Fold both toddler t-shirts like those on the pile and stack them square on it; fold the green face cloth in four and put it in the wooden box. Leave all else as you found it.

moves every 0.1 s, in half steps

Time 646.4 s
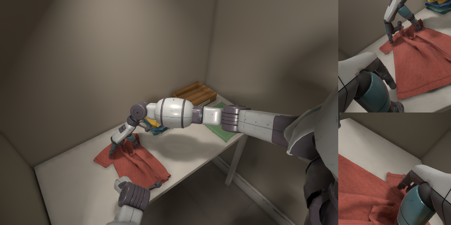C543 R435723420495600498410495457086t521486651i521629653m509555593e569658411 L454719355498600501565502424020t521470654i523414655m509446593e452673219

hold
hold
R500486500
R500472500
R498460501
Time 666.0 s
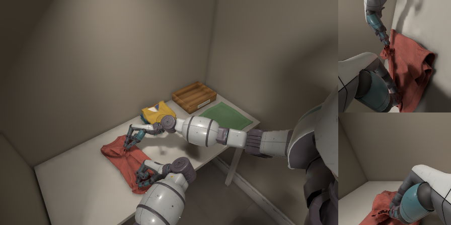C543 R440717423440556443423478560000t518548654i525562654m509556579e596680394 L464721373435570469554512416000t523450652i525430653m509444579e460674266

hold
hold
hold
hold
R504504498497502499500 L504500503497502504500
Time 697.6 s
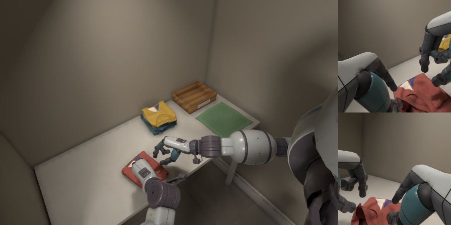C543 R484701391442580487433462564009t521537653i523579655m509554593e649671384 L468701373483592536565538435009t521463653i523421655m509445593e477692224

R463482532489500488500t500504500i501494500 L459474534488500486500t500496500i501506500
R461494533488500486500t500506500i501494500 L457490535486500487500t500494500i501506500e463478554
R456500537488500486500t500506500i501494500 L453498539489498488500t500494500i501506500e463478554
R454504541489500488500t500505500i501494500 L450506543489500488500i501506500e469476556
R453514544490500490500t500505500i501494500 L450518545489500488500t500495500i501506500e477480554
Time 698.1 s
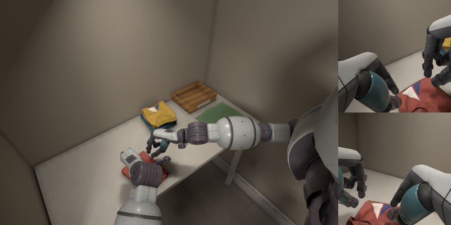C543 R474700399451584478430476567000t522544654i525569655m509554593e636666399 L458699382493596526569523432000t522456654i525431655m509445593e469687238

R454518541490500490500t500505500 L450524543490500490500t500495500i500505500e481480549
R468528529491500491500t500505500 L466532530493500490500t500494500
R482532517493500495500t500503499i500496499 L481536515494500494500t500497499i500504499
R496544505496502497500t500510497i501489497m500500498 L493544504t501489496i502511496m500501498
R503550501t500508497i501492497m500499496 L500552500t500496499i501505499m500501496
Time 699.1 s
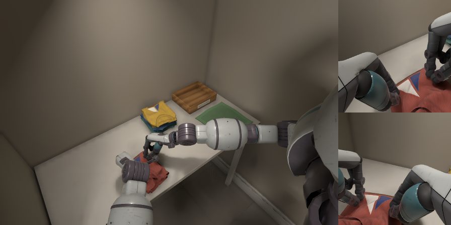C543 R469716405456585472429485569000t521549653i525566655m509554586e628669399 L451716387500598520570514430000t521451653i525435655m509446587e470687243

R528506476t502521492i504476491m500501498 L527504474t503475489i505527488m500500497
R529506470t503525490i505473488m500500497 L533506473m500500496
R531504469m500500496 L533504473t503474490m500500496
R529504473t504526490i505474488m500500496 L530504475m500500497
R526504477e525492496 L526502477t504475490m500499497
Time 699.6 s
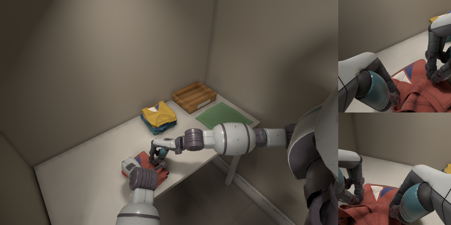C543 R476717398456585473429485569000t520550653i525563655m509555582e635670395 L459717380500598520570514430000t520450653i525437655m509446581e473690237

R526504477m500501497e523490497 L526504477
R526504477i505474488e526494493 L527504479m500499498
R526504477e526498488 L526504477m500499499
R526504477e524498489 L526500477
R524500478500498500500e524496489 L526500477
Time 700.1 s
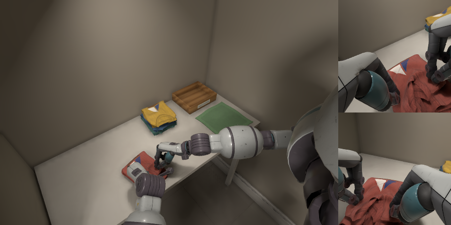C543 R483718392456585473429485569000t520550653i525563655m509556579e641669393 L465717374500598520570514430000t521450653i525437655m509444579e476692231

R526502477 L527502479
R526500477 L527502479e506502481
R528502476 L527500479
R528500476 L528500476
R529502473 L530502475
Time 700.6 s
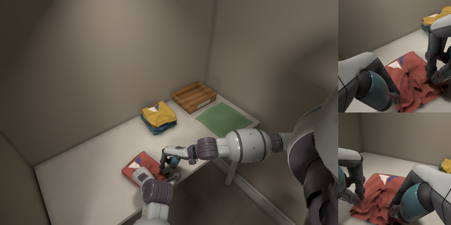C543 R489718387456586472428485568000t520550653i525563655m509556579e648668389 L472717369500598520570514430000t521450653i525437655m509444579e478693226

R526500477t502511496i502491496m500501499 L528500476
R521498480t501507497i501495498m500501497 L524498480
R516486487t501506497i501495498 L515486485
R511470492t501501499i501498500m500500499 L508470489
R509446495m500499504 L503448494e484492509
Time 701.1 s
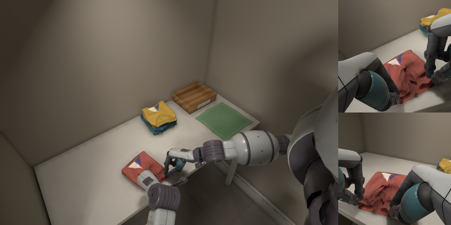C543 R495716382456585473429485568000t520550652i526565655m509557576e653666387 L477715364500598520570514430000t521450653i525437655m509444579e481694223

R505434497i501498499m500498506 L503438496e482490517
R502450499i500498499m500499506 L502452499t502488496i502510496m500499497e485492515
R500480500m500499505 Lt501494497i501505498
Lt501497498i501501499
Lt501499499i501501500m500501503
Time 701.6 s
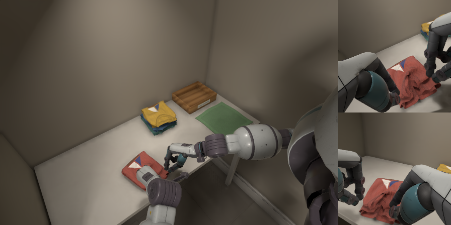C543 R496707382456586472428485568000t521549652i526566655m509554584e654662390 L478706363500598520570514430000t521451652i526435655m509443576e478693225

Rm500500501 Lm500502506
Lt500498499m500502506
Lm500501505
R502500499 L500498500i500502499m500500503
Lm500500502
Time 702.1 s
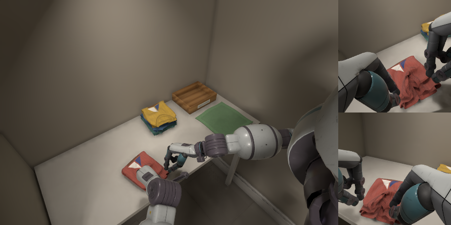C543 R496706382456586472428485568000t521549652i526566655m509554585e654662390 L478706363500598520570514430000t521451652i526435655m509446584e478693225

Li500502499
Lm500500501
hold
hold
R475496521497500495500t500500499i500501500m500500501 L478496519496498497500t501500500i500499500m500500501
R449492541493498492500t500490501i499511502m500500504e439492551 L455492538493496492500t500510501i498489502m500500504
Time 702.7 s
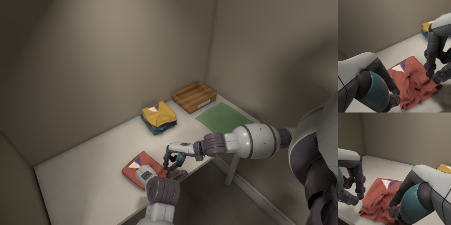C543 R495706382457586472428487568000t521549652i526566655m509554585e653662391 L477706364500598519571513430000t521451652i526434655m509445585e477692226

R435490556491498491500t500480500i497521501m500500507 L438490554493496490500t500521501i498483501m500500507
R437496557490498490500t500477501i497523500m500500507 L439496551490496490500t500522501i497479501m500500507
R443496549490498490500t500485500 L445496546490496490500i497482499
R447492545491498491500i499507499 L450492543493496490500t500506500i498491499e474480557
R452494542491498491500 L453496539493494492500e476480552
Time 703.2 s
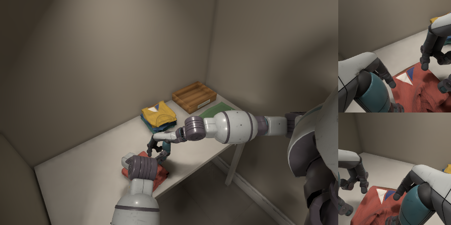C543 R478705396466586463426499567026t521526653i523590655m509554593e634661403 L462704377509599510574500433026t521474653i522410655m509446593e471688242

R454498541493498490500 L455498538493494492500
R456498540493498490500t501500500 L456498537493496492500
R458500536493498492500i500499499 L460500535493496492500
R463504532495500496500t501501500 L463504529t501499500
R468510529i499499500 L467508527
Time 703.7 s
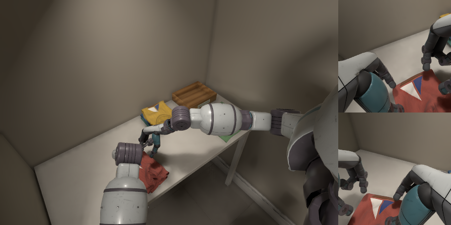C543 R468705405472586457425508566025t521526653i523589654m509554593e620661408 L452705386515599505576492435026t521474653i522410655m509446593e467684254

R469516526 L470516525
R470520525 L470520525
R472528524 L471530522500500500500
R476534522 L473534521
R477538521 L476536520
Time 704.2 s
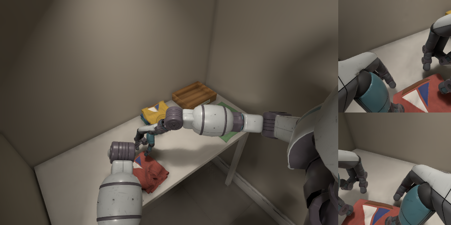C543 R461712411472586458425508566025t521526653i522590655m509554593e613665408 L445711392515599505576492435025t522474653i522410655m509446593e467682259

R480534518 L480534518
R488524511 L487522509
L495510503
hold
L502500499
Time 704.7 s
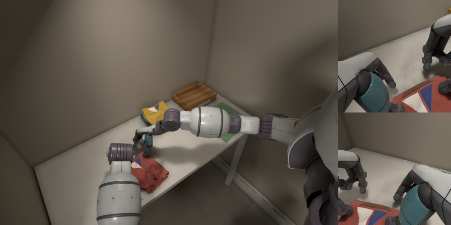C543 R459716413472586458425508566025t521526653i522590655m509554593e610666407 L442715394515599505576492435025t522474653i522410655m509446593e468682260

hold
R500504500 L500506500
R502512499 L500512500e496498497
R502520499499500498500 L502520499499500498500
R501522497 L502520499
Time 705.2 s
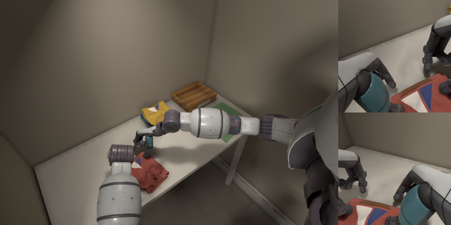C543 R459718413472586458425509566025t521526653i522590655m509554593e610667406 L443718393515599505576492435025t522474653i522410655m509446593e467682260

R499520498497500499500 L504522500499500498500
R502522499 L503520501497500499500
R503522501498500496500 L502522499
R502522499 L502520499499500498500
R500516500e496498502 L504518498
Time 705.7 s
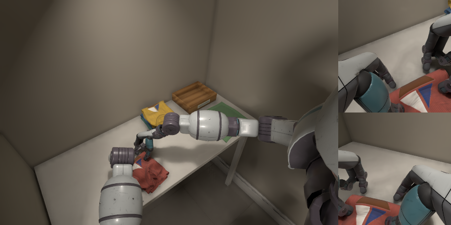C543 R459724412474586456425511566025t522526653i522590655m509554593e609668405 L443723393517599504576490435025t522473653i522410655m509446593e469683260

L502508499499500498500
Li500500499
Li500501499
Rt499500501 L500504500
Ri501497500 Lt500499500
R502502499t499503500i501494500 Lt500496500i500504500
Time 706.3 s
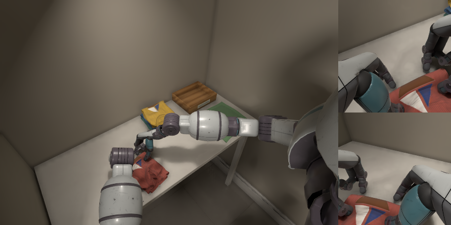C543 R459724412474586456426511566025t522527653i522589655m509554593e609668405 L444723393517598503576489435024t522473653i522411654m509446593e469683260

R501502497t499506500i501494500 L504504498t500495500
R503502496i500494500 L505504497
R503502496t499505500i500494500 L504502495t500495500i501504500
R504502498t499506500i500494500 L503502496t500496500
R503502496t499506500i501494500 L503504496t500496500i500504500
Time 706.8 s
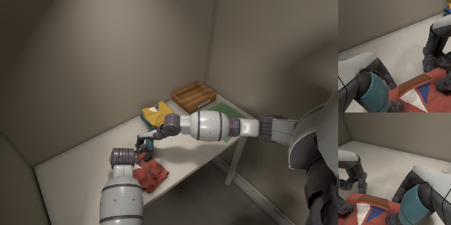C543 R460724411474586456426511566014t522532654i523579655m509554593e610668405 L445723392517598503576489435016t522468653i523416654m509446593e469683259

R503502496t499506500i501494500 L504504498t500496500i500504500
R503502496t499507499i501494500 L503504496t500496500
R503504496t499507499i501494500 L503504496t500496500i501504500
R503504496t499507499i501494500 L503504496t500495500i501504500
R503504496t499502500i501493500 L503504496
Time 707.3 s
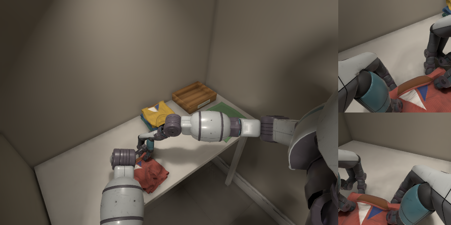C543 R461724410474586456426511566004t523538654i524572656m509554593e611668405 L445723392517598503576489435009t522463653i524421655m509446593e470684258

R503504496i501492499 L503506496t500495500i500504500
R503504496i501491498 L503506496t500495500i500504500
R503504496t499505499 L503506496t499495500i500504500
R503504496t499515496i502485495m500500497 L504506495t499494500i500505500
R504504495t501524492i504477491m500499496 L504506495t500493499i501506500
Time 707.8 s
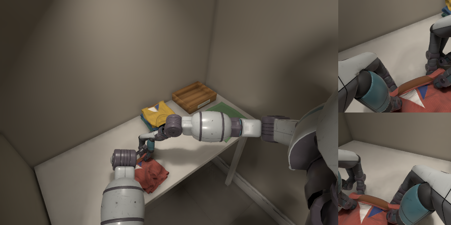C543 R462724410474586456426511566001t523539654i525567656m509554593e612668405 L446723391517598504576489435003t522459654i524424655m509446593e470684258

Rt501527490i505473488 Lt500493499i501507499
Rm500500496 Lt500496499i501505499
Rt501525491i505474489m500500496 Lt501487496i502514496m500500497
Rm500500496 Lt502478492i504522492m500501496
R500504500i505474489m500500496 Lt503474490i505526489
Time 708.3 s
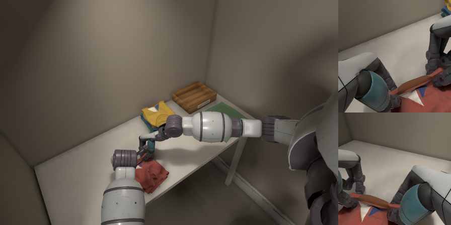C543 R463724409474586456426511566000t523542653i525566655m509554586e612668405 L447723390517598503576489435000t522454653i525430655m509446591e470684257

Rm500500496 Lt502475490m500500496
Rm500500496 Lm500500496
Rm500500496 Li493520491m500500496
Rm500501497 Li490517492m500500496
Li491518492m500500496
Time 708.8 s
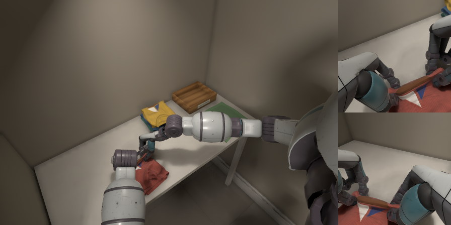C543 R463724409474586456426511566000t523542653i525566655m509554580e612668405 L447723391517598504576489435000t517449651i532432655m509446585e470684257

Rm500502499 Li497521491m500500496
Li503523490m500500496
Lm500499497
hold
Lm500498499
Lm500499499
hold
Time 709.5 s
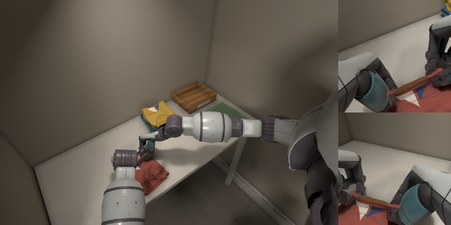C543 R463724409474586456426511566000t523542653i525566655m509556579e612668405 L447723391517598504576489435000t513449651i525431655m509444578e470684257

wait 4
R504492498 L502494495
R506478494 L503480494
R508468493 L507470492501500502500
R508464493501500502500i505474489 L507464492
R510462493 L510464490
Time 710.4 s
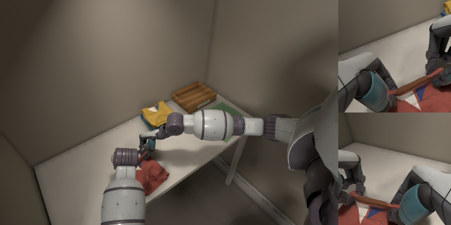C543 R464718408473586457426510566000t523542653i525565655m509556579e614666406 L448718389516599504576490435000t513449651i525431655m509444578e470684256

R511464492 L511462492e488494495
R511462492t501526491i505473489 L511462492500500500500
R511462492501498502500 L511462492
R512458489t501527490i505473488 L512458489501500502500
R516458487501500502500t502529490i505474488 L516458487
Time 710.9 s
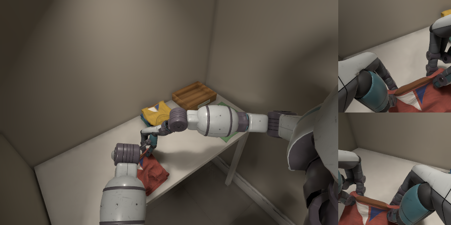C543 R467709406472586457425509566000t522541654i525563655m509556579e618663408 L451708387515599505576491435000t513449651i525431655m509444578e468683255

R518456483501500502500 L518456483501500502500
R520454482 L520454482501500502500
R522452481503498501500 L520452482502500504500
R522452481503500501500 L521452484
R519450485502500504500 L519452485501502502500e490492499
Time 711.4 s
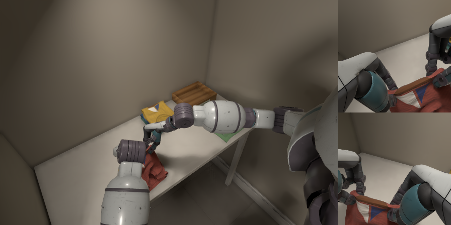C543 R472697402471587459425506566000t522542653i525565655m509556579e623659410 L456696383513599507576494435000t513449651i525431655m509444578e467683254

R516450487 L516450487501502502500e487490500
R511450492501498502500 L510450490501500502500e487490505
R508452493501498502500e507476517 L508452493501500502500
R504448495502500504500e504476516 L505450497501500502500
R504448498504500503500 L504448498504500503500
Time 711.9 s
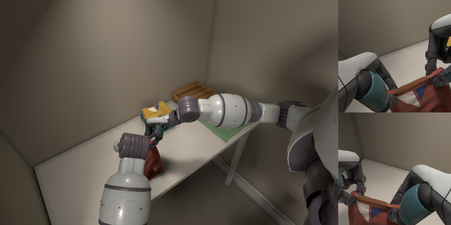C543 R474684399469586460425503566000t522542653i525565655m509556579e626654413 L458683380511599508576497435000t513449651i525431655m509444578e464681255

R504446498 L504448498
R503450496501500502500 L504450498501500502500
R503448496502500504500 L504448498501500502500e484480518
R504448498 L502446499502500504500e467468511
R502446499502498504500 L501446497502500504500e454458507
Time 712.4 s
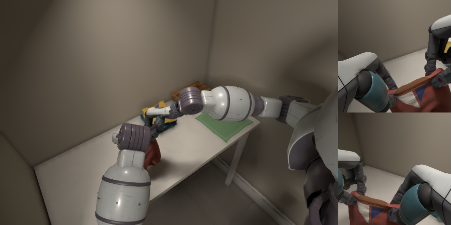C543 R475670399466586462425500566000t522542653i525565655m509556579e626649416 L459670380509599511576500435000t513449651i525431655m509444578e460676259

R502448499502500504500 L501448497502500504500e460462510
R500446500 L502446499e475472516
R502446499502500504500 L502448499503500501500
R503466501 L500466500
L500488500
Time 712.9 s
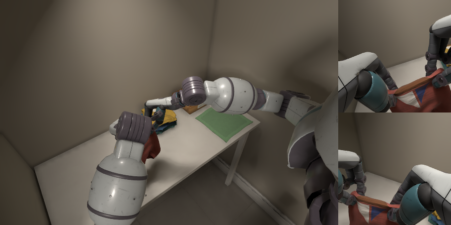C543 R475658399464586464425497566000t522542653i525565655m509556579e625645418 L459658380507599513576503435000t513449651i525431655m509444578e454670262

hold
hold
hold
R500500500
Re492524489
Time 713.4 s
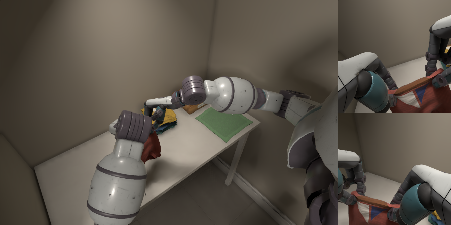C543 R475658399464586464425497566000t522542653i525565655m509556579e625645418 L459657380507599513576503435000t513449651i525431655m509444578e454669262

Re484548475
Re480564463
R498500501502500499500e477562462
Re474564460
Re472564456
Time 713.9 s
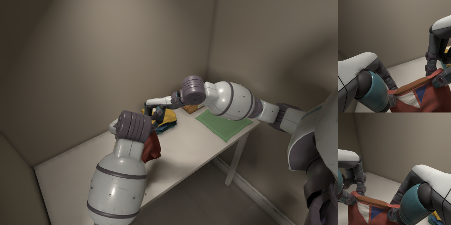C543 R475658399464586464425497566000t522542653i525565655m509556579e621659410 L459657380507599513576503435000t513449651i525431655m509444578e454669262

Re472562456
hold
R502502499e491518487
hold
hold
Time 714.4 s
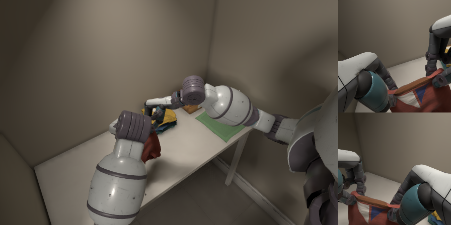C543 R475658399465586464425497566000t522542653i525565655m509556579e617668404 L459657380507599513576503435000t513449651i525431655m509444578e454669262

hold
hold
hold
B505498491
B515493475
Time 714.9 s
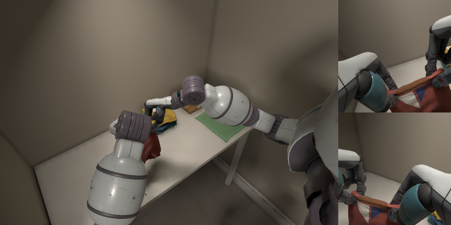C543 R476658399465586465426497567000t522542653i525565655m509556579e617668404 L460657380507599513576503435000t513449651i525431655m509444578e453670263

B526486456
L499506510498500501500 B535481442
L498508513 B540478434
B540478433
B535480440
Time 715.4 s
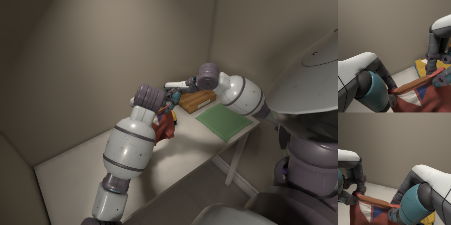C543 R494659434458586472440497580000t522542653i525565655m509556579e634668410 L475658418509599511562503421000t513449651i525431655m509444578e446669303

B527485454
B516492472
hold
hold
hold
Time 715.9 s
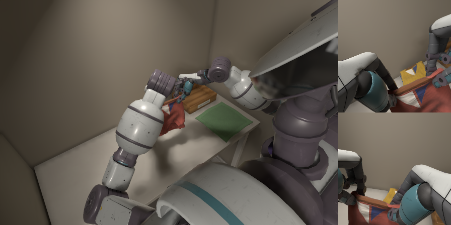C543 R506658447456586475447497585000t521543653i525565655m509556579e643668411 L485658434510599510554503416000t513449651i525431655m509444578e446669323

hold
hold
hold
hold
hold
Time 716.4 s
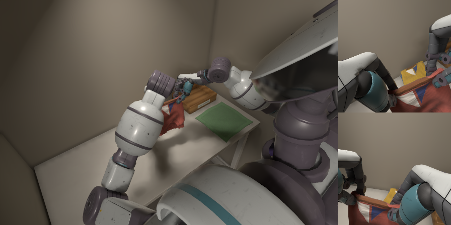C543 R506658447456586476447497585000t521543653i525565655m509556579e643668411 L485658433510599510554503416000t513449651i525431655m509444578e446670322

hold
hold
hold
hold
hold
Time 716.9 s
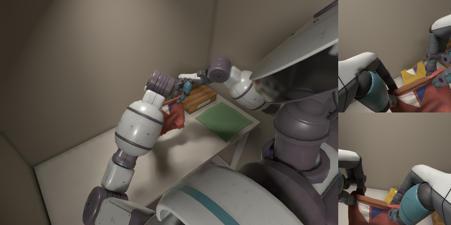C543 R506658447456586476447497585000t521543653i525565655m509556579e643668411 L485658433510599510554503416000t513449651i525431655m509444578e446670322

hold
hold
hold
hold
hold
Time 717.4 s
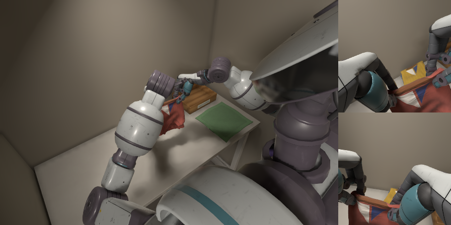C543 R506658447456586476447497585000t521543653i525565655m509556579e643668411 L485658433510599510554503416000t513449651i525431655m509444578e446669322

hold
hold
hold
hold
hold
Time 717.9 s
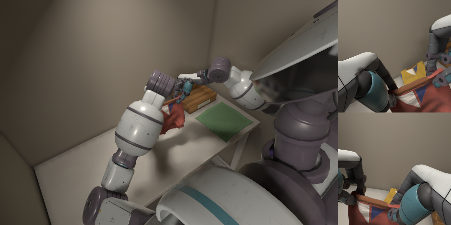C543 R506658447456586476447497585000t521543653i525565655m509556579e643668411 L485658433510599510554503416000t513449651i525431655m509444578e446669322

hold
hold
hold
hold
hold
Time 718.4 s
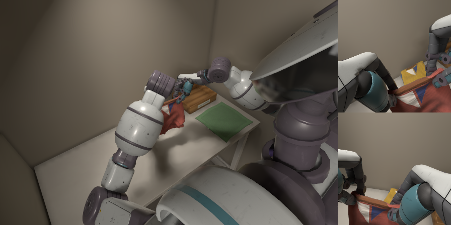C543 R506658447456586476447497585000t521543653i525565655m509556579e643668411 L485658433510599510554503416000t513449651i525431655m509444578e446669322

hold
hold
hold
hold
hold
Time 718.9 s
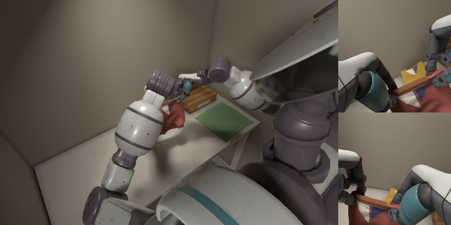C543 R506658447456586476447497585000t521543653i525565655m509556579e643668411 L485658433510599510554503416000t513449651i525431655m509444578e446669322

hold
R500500520 L499500518
R497500540500498500500 L497500537500498500500e492476523
R497500551 L497502548e479462530
R496502550500498500500 L496502547500496500500e480462525
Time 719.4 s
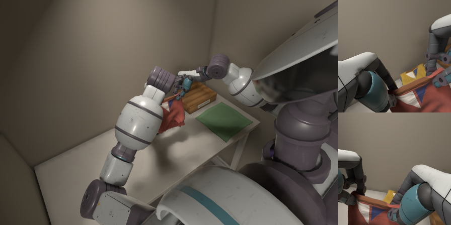C543 R505658454456586475446497584000t522543653i525565655m509556579e642666413 L485658440509599510555503417000t513449651i525431655m509444578e444665326

R496504544500498500500 L496504541e483466523
R496502541501496501500 L494500537e479462521
R494504537 L492502534501498501500e484470518
R492504534 L492506531500496500500e494482517
R490504533500498500500 L493506530e489476514
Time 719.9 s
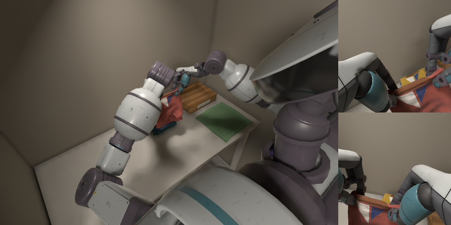C543 R504659463457586474444497583000t522543653i525565655m509556579e639665416 L484659449509599510557503418000t513449651i525431655m509444578e441658332

R492508531 L490508530501498499500e479466510
R492510531 L489508528e483474509
R492512528 L489512525e497488508
R493514524 L492516523500498500500
R493514521 L493514521
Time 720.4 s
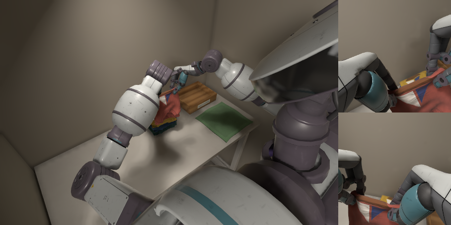C543 R501662470457586474444497583000t522543653i525565655m509556579e635665418 L481662456509599510558503419000t513449651i525431655m509444578e439653334

R494514517501498501500 L493514516
R494518514 L493518510
R496516510 L493516507
R497516506 L494516506
R497516503 L496518504
